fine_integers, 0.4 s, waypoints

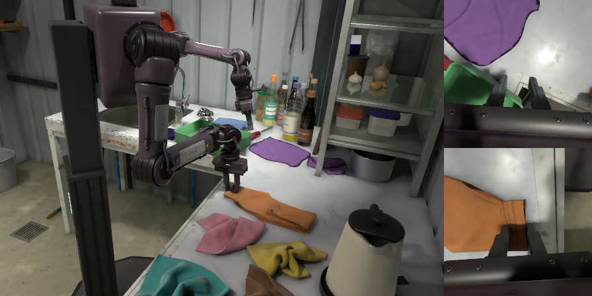R 367 -154 16, 7 -9 -99, -57 81 -11, 28. L 562 57 160, 23 -13 -96, -50 -87 0, 34. Camera -192 -1083 676, 44 80 -42, 89 -46 5
36702,-15403,1578,-9347,29504,-1626,2791,56241,5695,16040,29439,-7895,3958,3413

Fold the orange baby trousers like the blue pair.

36830,-15724,1445,-9383,29579,-1534,2201,56261,5693,16023,29440,-7896,3952,3413
